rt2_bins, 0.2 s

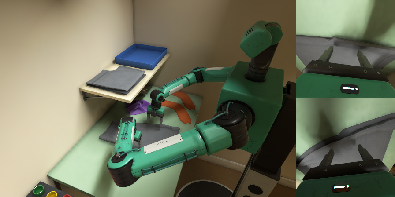R 547 -58 55, -3 14 -99, -99 -16 1, 80. L 566 168 53, 4 -26 -97, 98 18 0, 80. Base. Camera 63 836 953, 43 -71 -56, -85 -53 2

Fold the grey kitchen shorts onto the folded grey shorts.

0 147 139 124 133 129 128 69 128 126 124 128 128 128 69 128 128 128
